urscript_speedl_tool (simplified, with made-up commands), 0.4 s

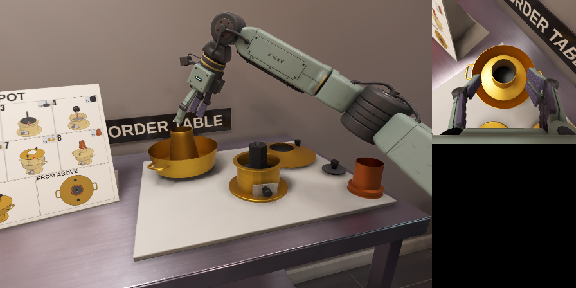R -85 150 669, -48 85 22, 42 0 91, 86. Camera 333, -2 34 94, 100 5 0

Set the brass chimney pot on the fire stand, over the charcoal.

speedl(in_tool([-0.001, -0.001, 0.029, 0.00, 0.00, 0.00]), a=5)
rq_move(72)
